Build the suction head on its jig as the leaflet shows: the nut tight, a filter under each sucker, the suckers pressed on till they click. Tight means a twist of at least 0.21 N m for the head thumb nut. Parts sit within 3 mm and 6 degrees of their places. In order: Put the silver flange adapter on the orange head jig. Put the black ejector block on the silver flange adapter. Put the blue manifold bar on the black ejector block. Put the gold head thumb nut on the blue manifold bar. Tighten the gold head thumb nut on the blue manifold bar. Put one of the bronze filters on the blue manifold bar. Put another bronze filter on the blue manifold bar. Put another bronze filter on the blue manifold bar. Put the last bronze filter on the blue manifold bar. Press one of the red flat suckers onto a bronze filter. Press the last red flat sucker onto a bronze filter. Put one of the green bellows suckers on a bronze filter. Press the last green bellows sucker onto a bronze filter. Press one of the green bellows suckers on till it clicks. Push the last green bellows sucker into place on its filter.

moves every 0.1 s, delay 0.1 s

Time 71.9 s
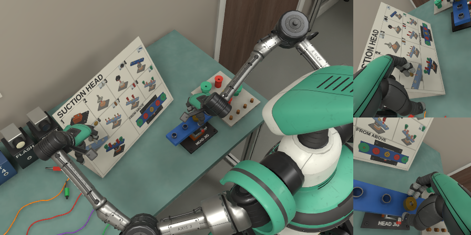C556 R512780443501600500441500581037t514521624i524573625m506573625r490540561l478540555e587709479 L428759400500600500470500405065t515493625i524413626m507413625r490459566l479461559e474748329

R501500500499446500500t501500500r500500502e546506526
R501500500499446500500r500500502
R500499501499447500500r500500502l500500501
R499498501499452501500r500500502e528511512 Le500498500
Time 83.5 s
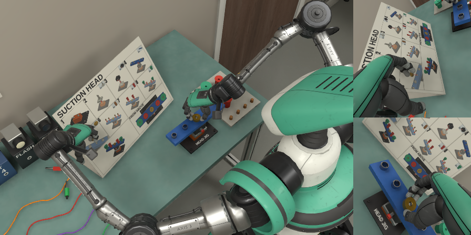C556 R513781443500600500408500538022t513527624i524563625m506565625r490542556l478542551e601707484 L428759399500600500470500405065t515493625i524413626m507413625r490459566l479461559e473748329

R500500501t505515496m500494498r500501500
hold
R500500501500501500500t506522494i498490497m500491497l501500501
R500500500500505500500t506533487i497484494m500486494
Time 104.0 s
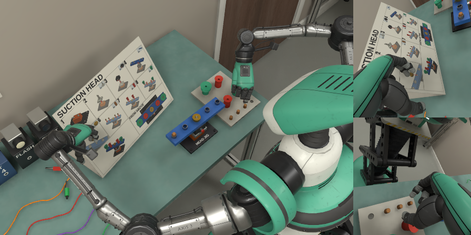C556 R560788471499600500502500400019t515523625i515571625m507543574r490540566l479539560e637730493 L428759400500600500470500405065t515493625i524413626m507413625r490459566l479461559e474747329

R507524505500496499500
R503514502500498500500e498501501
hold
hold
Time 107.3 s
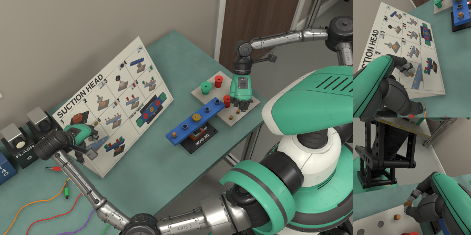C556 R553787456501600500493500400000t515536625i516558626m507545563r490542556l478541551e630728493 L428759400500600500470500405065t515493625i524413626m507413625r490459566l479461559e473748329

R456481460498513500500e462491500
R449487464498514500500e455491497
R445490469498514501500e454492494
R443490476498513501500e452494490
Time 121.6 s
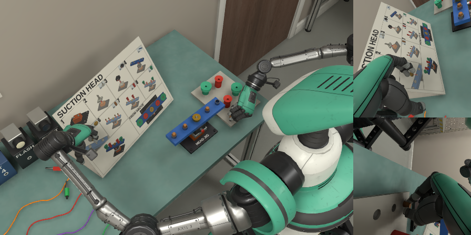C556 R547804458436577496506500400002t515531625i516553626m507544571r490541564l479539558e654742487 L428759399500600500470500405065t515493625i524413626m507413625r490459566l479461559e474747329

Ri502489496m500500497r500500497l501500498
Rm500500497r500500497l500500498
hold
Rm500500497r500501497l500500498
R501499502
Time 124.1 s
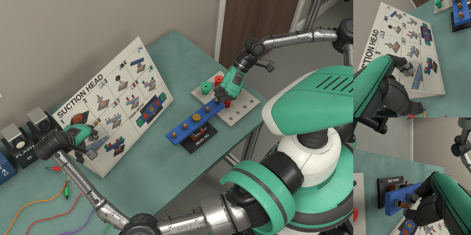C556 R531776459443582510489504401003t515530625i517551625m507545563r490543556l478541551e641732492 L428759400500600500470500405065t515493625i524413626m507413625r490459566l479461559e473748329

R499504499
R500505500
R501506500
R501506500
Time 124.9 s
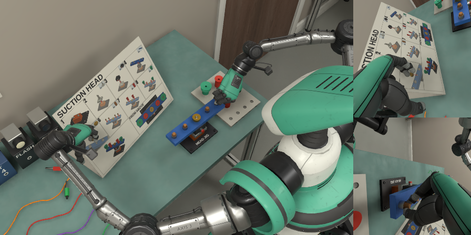C556 R531779459444582509489503401003t515530625i517551625m507545563r490543556l478541551e640733492 L428759400500600500470500405065t515493625i524413626m507413625r490459566l479461559e473748329

hold
hold
hold
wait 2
Rt502510498i501496499
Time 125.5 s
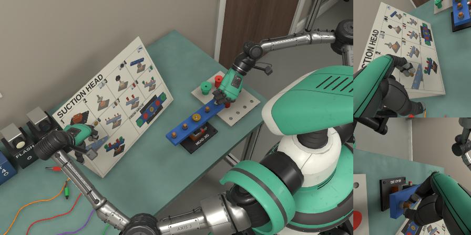C556 R531779459444582509489503401003t515530625i517551625m507545563r490543556l478541551e640733492 L428759400500600500470500405065t515493625i524413626m507413625r490459566l479461559e473748329

R500500501t500502500i500499500
R500499502t500499500i500501500
R501499503t500497500i500501500
Rt500497500i499502501
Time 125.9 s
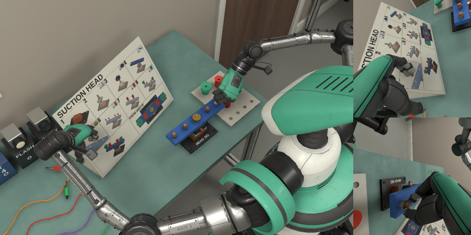C556 R531779459444582509489503401003t515530625i517551626m507545563r490543556l478541551e640733492 L428759399500600500470500405065t515493625i524413626m507413625r490459566l479461559e473748329

Rt500497500i499504501
Rt500494500i499509500m500499503r500499502l500500502
Rt500493500i498518499m500500506r500499504l500499504
Rt500499500i499514498m500498505l500499502
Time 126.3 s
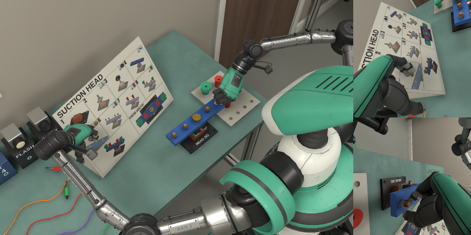C556 R531779460444582509489503401011t515525625i516558626m507544565r490542557l478541553e641733492 L428759400500600500470500405065t515493625i524413626m507413625r490459566l479461559e473748329

R500494502500502499500t500500499i499505499m500499506r500499506l501498503
R500485507500505498500t500496500i500502500m499500505l501499503
R501481516499512496500t500489500i500507501r500499504l501499503
R502482524497521493500t500484500i500512500r500500502
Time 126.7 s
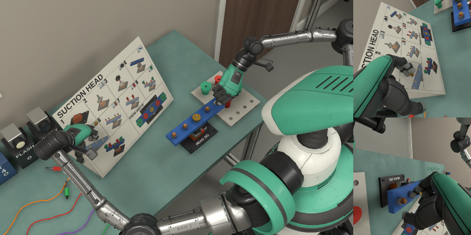C556 R531774463447584513480503402023t515519625i515571625m506543573r490541564l478539557e641731492 L428759400500600500470500405065t515493625i524413626m507413625r490459566l479461559e473748329

R502486528496527491500t500490500i500510500m500500502r500500502l500500502
R502489528495528490500t500496500
R502493527494528491500t500502500e502488498
R501496527494528491500
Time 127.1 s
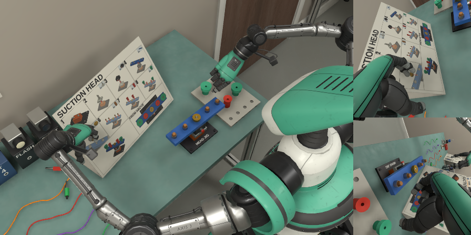C556 R533770476467591524444502417037t515510625i515581625m506543574r490541566l478539559e643727491 L428759400500600500470500405065t515493625i524413626m507413625r490459566l479461559e473748329

R501498527493528492500t500502500
R502501525492527493500
R502503526491528494500
R502506526491528495500
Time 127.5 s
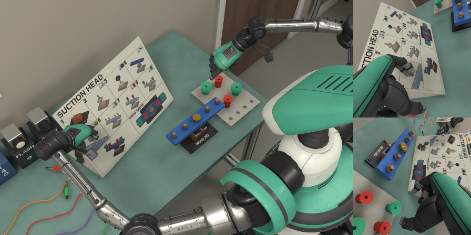C556 R534771487487597522416501446035t515512625i515581625m506543575r490541566l478539559e643725491 L428759400500600500470500405065t515493625i524413626m507413625r490459566l479461559e474748329

R502510525491528496500
R502515524490528497500e501499500
R501520521490527499500
R501525518490527500500
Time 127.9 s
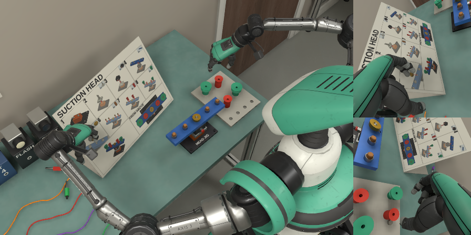C556 R536777497499599510401500484035t515512625i515581625m506543575r490541566l478539559e644726491 L428760400500600500470500405065t515493625i524413626m507413625r490459566l479461559e473748329

R501525512491523500500
R501523507494517500500
R501515503497510500500
R500506500499505500500
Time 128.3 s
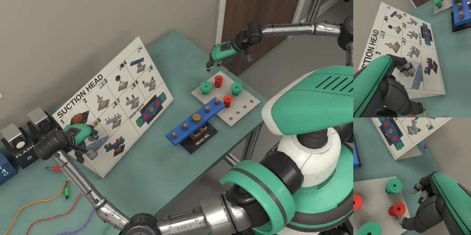C556 R536786500500600500400500510035t515512625i515581625m506543575r490541566l478539559e644728491 L428759400500600500470500405065t515493625i524413626m507413625r490459566l479461559e473748329

hold
hold
R501501500i500499500
R502508500t500504500i500495500
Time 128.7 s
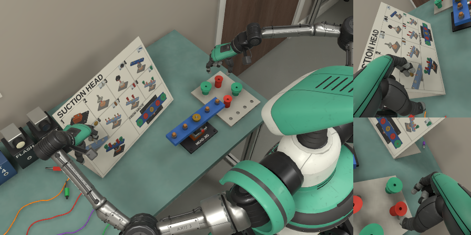C556 R536787500500600500401500511035t515512625i515581625m506543575r490541566l478539559e644728491 L428759400500600500470500405065t515493625i524413626m507413625r490459566l479461559e473748329

R503517501
R502522501t500504500i500495500
R501523501500499501500t500504500i500495500e497504501
R501520500t500504500i500495500
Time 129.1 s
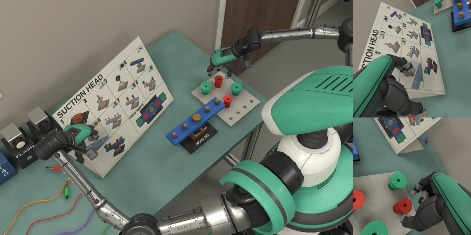C556 R537795500500600500401500510028t515517625i515575626m506543575r490541566l478539559e644730491 L428759400500600500470500405065t515493625i524413626m507413625r490459566l479461559e473748329

R500514500t500504500i500495500
R500508500t500505500i500495500
Rt500505500i500494500
Rt500505500i500494500
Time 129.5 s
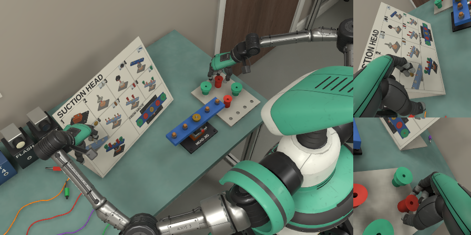C556 R537799500500600500401500510019t515522625i515569626m506543574r490541566l478539559e643731491 L428759400500600500470500405065t515493625i524413626m507413625r490459566l479461559e473749329

Rt500505500i500494500
Rt500505500i500494500
Rt500501499i500498499
Rt500508498i501491497m500500499r500500499
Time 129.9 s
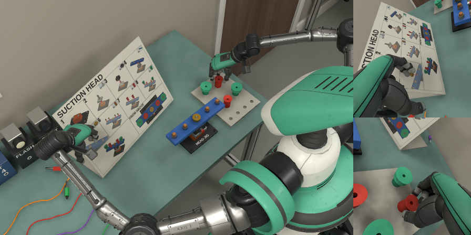C556 R537799500500600500401500510014t515525625i515565626m506543574r490541566l478539559e643731491 L428759400500600500470500405065t515493625i524413626m507413625r490459566l479461559e473749329

Rt501516496i502484495m500500497r500500497l501500497
Rt502521494i503481493
Rm500500497r500500497
Rt502521494i503482494m500500497r500500497l501501498
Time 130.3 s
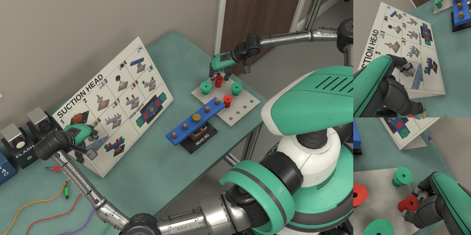C556 R537799500500600500401500510011t515527624i515562625m506544572r490541563l479539557e643731491 L428759400500600500470500405065t515493625i524413626m507413625r490459566l479461559e473749329

Rm500500497l501501498
Rm500500497r500500497l500501498
hold
R500497499t503519494i503482493m500500497r500501497l500500498
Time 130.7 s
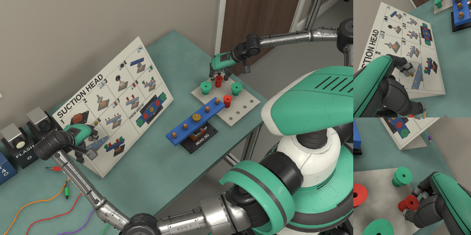C556 R537799500500600500401500510009t514528624i515562625m506544568r490541560l479540554e643731491 L428759400500600500470500405065t515493625i524413626m507413625r490459566l479461559e473749329

R499488498
R498477495m500500497r500501497l500501498
R494466487500498500500
R489459478500496500500m500501498r500501498
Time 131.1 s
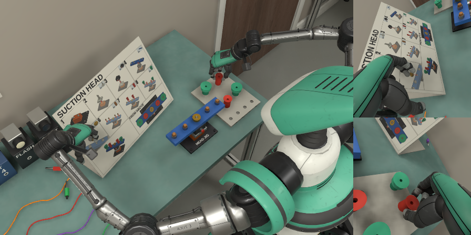C556 R536791498499600500400499509009t515528624i515562625m506544565r490542557l478541552e644729491 L428759400500600500470500405065t515493625i524413626m507413625r490459566l479461559e473749329

R485455472499494500500
R483455467499493499500e484482502
R480459462499493499500e478479501
R478466457499493500500e475481502
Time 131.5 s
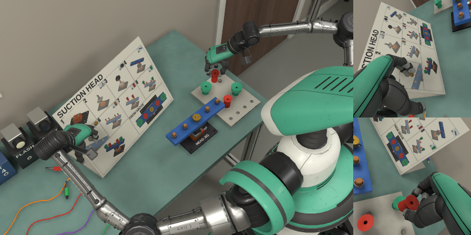C556 R529774486500600500400500501010t515528624i515562625m506545564r490542556l478541551e640724492 L428759400500600500470500405065t515493625i524413626m507413625r490459566l479461559e473749329

R475476452499492501500
R474490449499492500500
R471491449500492500500
R472498448500492500500e459489496
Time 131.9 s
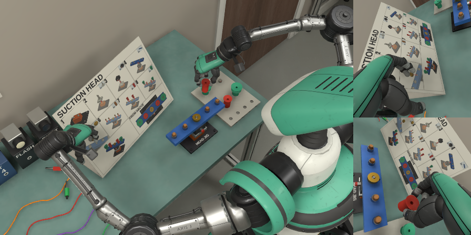C556 R517765463500600499401500489010t515528624i515562625m506545564r490542556l478541551e622717492 L428759400500600500470500405065t515493625i524413626m507413625r490459566l479461559e473748329

R473500448499493501500e458490493
R474500450499494501500e460491491
R477501456499495501500
R481502464499496500500
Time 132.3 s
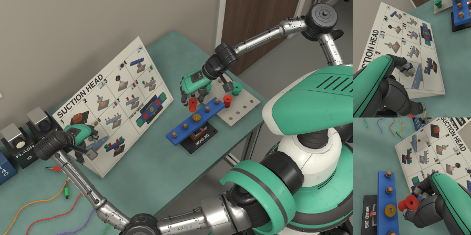C556 R506766442500600498402500479010t515528624i515562625m506545564r490542556l478541551e605713488 L428759399500600500470500405065t515493625i524413626m507413625r490459566l479461559e473748329

R486505475
R492508484500498501500
R497506492500499501500
hold
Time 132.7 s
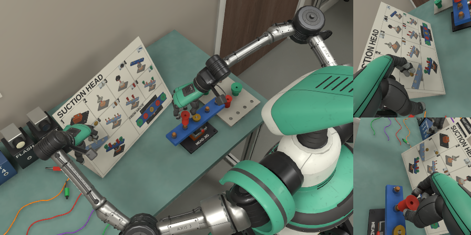C556 R502768434500600498403500476010t515528624i515562625m506545564r490542556l478541551e598714486 L428759400500600500470500405065t515493625i524413626m507413625r490459566l479461559e473748329

R500500500
hold
hold
R500502500
R500504501501500500500
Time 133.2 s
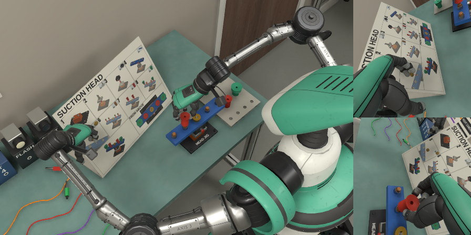C556 R502769434500600497403499477012t515527624i515563625m506545563r490542556l478541551e598714486 L428759400500600500470500405065t515493625i524413626m507413625r490459566l479461559e473748329

R501506501
R501505500
R500505500
R500505500
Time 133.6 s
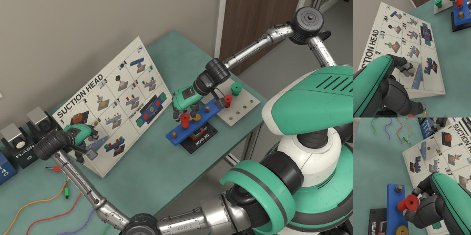C556 R502771434500600498403500477012t515527624i515563625m506545563r490542556l478541551e598715486 L428759400500600500470500405065t515493625i524413626m507413625r490459566l479461559e473748329

R500506500
R500506500e499498499
R500506500e499498499
R500505500e501501501
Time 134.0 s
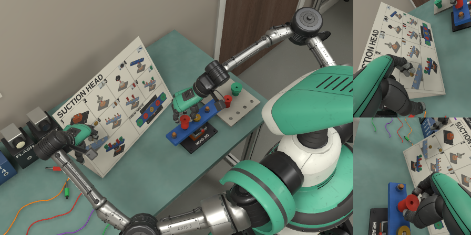C556 R502774435500600498403500477012t515527624i515563625m506545563r490542556l478541551e597715486 L428759400500600500470500405065t515493625i524413626m507413625r490459566l479461559e473748329

R500506500
R500505500
R500506500
R500506499
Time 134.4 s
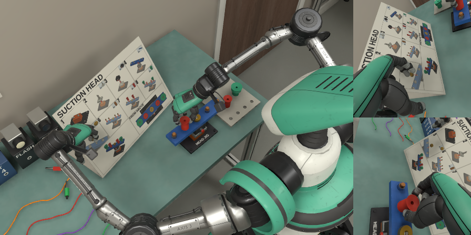C556 R502776435500600498403500476012t515527624i515563625m506545563r490542556l478541551e597716486 L428759400500600500470500405065t515493625i524413626m507413625r490459566l479461559e473748329

hold
hold
hold
R500503501t503524492i504477491
R500505501t504533487i506469486
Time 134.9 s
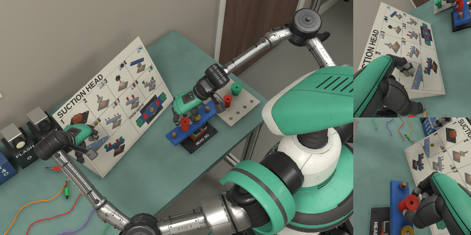C556 R502777434500600498403499476012t515527624i515563625m506545563r490542556l478541551e597716486 L428759400500600500470500405065t515493625i524413626m507413625r490459566l479461559e473748329

R501505501t504534486i506468485m500500499r500501500
R501506502t504534486i506467485
R501507502501500500500i506467484
R501508502
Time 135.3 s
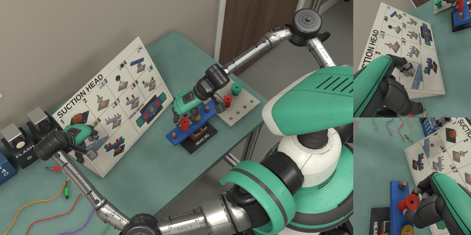C556 R502777434499600499403499476011t515528624i516563625m506545563r490543556l478541551e597717487 L428759399500600500470500405065t515493625i524413626m507413625r490459566l479461559e473748329

R502508502
R502509503
hold
hold
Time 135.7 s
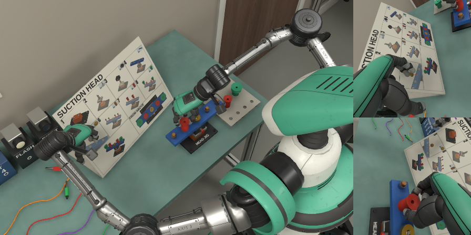C556 R502777435498600499403498476010t516529624i516563625m506545563r490543556l478541551e598717487 L428759399500600500470500405065t515493625i524413626m507413625r490459566l479461559e473748329

hold
R501507502
R501505502
R501503502
R501502502
R501500502
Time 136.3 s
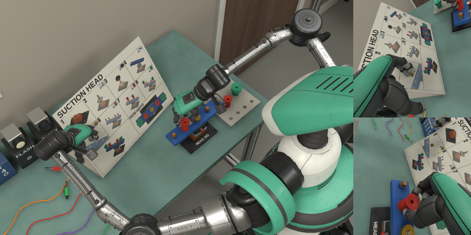C556 R502777435499600499403499476011t516528624i516563625m506545563r490543556l478541551e598717487 L428759399500600500470500405065t515493625i524413626m507413625r490459566l479461559e473748329

R501499501
hold
R501499501
hold
